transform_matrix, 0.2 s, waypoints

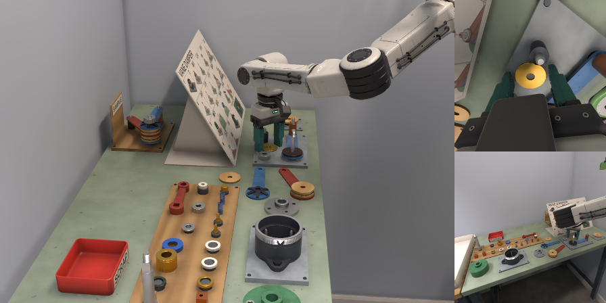R 775 125 882, 0 0 -100, -56 -83 0, 58. Base. Camera 326 1598 1603, 33 -84 -44, -93 -36 0
matrix: 0.827 -0.563 -0.001 0.775 -0.563 -0.827 0.000 0.125 -0.001 0.001 -1.000 0.882; gripper: 0.058
base: 0.000 0.000 0.000

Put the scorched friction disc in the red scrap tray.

matrix: 0.823 -0.568 0.002 0.774 -0.568 -0.823 -0.006 0.125 0.005 0.004 -1.000 0.890; gripper: 0.059
